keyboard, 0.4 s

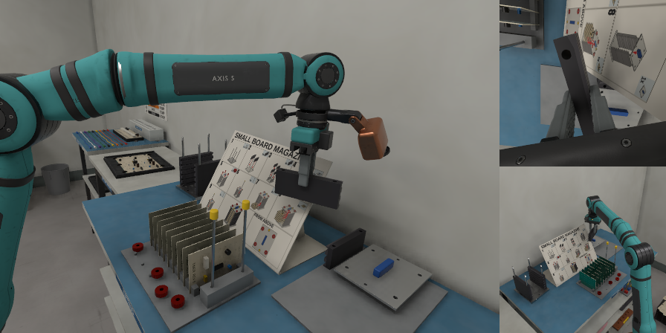R 137 225 598, 0 100 0, 51 0 86, 20. Base. Camera 463, 1 32 95, 100 -4 0

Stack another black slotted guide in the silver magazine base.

> a67 r40 w69 q14 x10
